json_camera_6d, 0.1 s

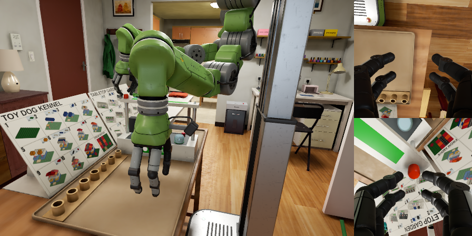R -247 -127 976, -16 86 48, -86 12 -50, 30, tips 18 -23 147, 18 23 147, -18 22 146, -18 -23 147. L -52 130 447, -3 96 29, -20 28 -94, 60, tips 18 38 146, 18 -38 146, -18 -38 146, -18 38 146. Base. Camera 453, 3 -96 -29
{"right": {"position": [-0.247, -0.127, 0.976], "rotation": [0.484, 0.491, -0.724, -0.860, 0.116, -0.497], "gripper": 0.030, "thumb": [0.018, -0.023, 0.147], "index": [0.018, 0.023, 0.147], "middle": [-0.018, 0.022, 0.146], "ring": [-0.018, -0.023, 0.147]}, "left": {"position": [-0.052, 0.130, 0.447], "rotation": [0.979, 0.090, -0.184, -0.202, 0.278, -0.939], "gripper": 0.060, "thumb": [0.018, 0.038, 0.146], "index": [0.018, -0.038, 0.146], "middle": [-0.018, -0.038, 0.146], "ring": [-0.018, 0.038, 0.146]}, "base": [0.000, 0.000, 0.000]}

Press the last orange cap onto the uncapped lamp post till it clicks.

{"right": {"position": [-0.246, -0.149, 0.969], "rotation": [0.485, 0.486, -0.727, -0.861, 0.117, -0.496], "gripper": 0.030, "thumb": [0.018, -0.023, 0.147], "index": [0.018, 0.022, 0.146], "middle": [-0.018, 0.023, 0.146], "ring": [-0.018, -0.023, 0.147]}, "left": {"position": [-0.053, 0.131, 0.447], "rotation": [0.979, 0.091, -0.184, -0.202, 0.277, -0.939], "gripper": 0.060, "thumb": [0.018, 0.038, 0.146], "index": [0.018, -0.038, 0.146], "middle": [-0.018, -0.039, 0.146], "ring": [-0.018, 0.039, 0.146]}, "base": [0.000, 0.000, 0.000]}
